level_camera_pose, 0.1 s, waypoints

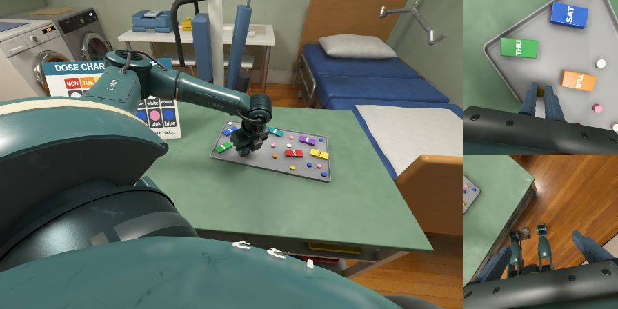R 372 154 38, 0 100 0, 71 0 -71, 110. L 43 476 458, -13 97 23, 87 0 49, 15. Base. Head 45 47. Camera 499, 0 73 68, 100 0 0
R593538260500600500571500429110 L511619365487597523587500549015 B500500500 E500500

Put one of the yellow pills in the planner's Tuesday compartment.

L508614365488597522587499549010 B499500500 E499500
